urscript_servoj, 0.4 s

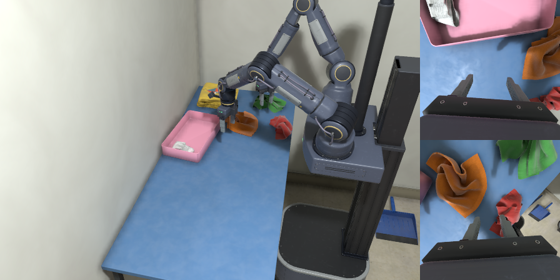R joints -8 34 -21 119 -17 26 56, 388 -255 151, 0 1 -100, -76 -65 0, 44. L joints -18 65 9 74 -34 54 26, 535 -17 141, 0 0 -100, -32 -95 0, 76. Torso joints 593. Base. Camera 184 1401 1159, 24 -76 -60, -96 -28 -3
servoj([-0.1443, 0.5994, -0.3732, 2.0770, -0.3052, 0.4590, 0.9722]) # right
rq_move(152) # right
servoj([-0.3124, 1.1417, 0.1504, 1.2866, -0.5864, 0.9442, 0.4619]) # left
rq_move(78) # left
set_torso([0.593])
set_base([0.000, 0.000, 0.0000])

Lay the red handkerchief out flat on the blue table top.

servoj([-0.1082, 0.5834, -0.4306, 2.0997, -0.2580, 0.4246, 1.0447]) # right
servoj([-0.3697, 1.0836, 0.1819, 1.4813, -0.6491, 0.8638, 0.3836]) # left
rq_move(129) # left
set_base([0.000, 0.000, -0.0001])
